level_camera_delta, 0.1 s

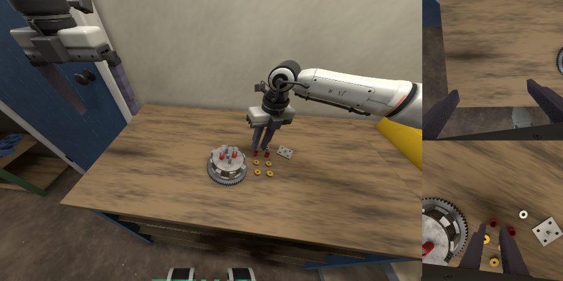R 179 396 353, 0 100 0, 99 0 16, 26. L -270 204 312, 0 100 0, 100 0 0, 128. Base. Head 0 46. Camera 456, 0 72 70, 100 0 0

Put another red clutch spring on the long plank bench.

R486456495500516500500 L500500500 B500500500 E500499
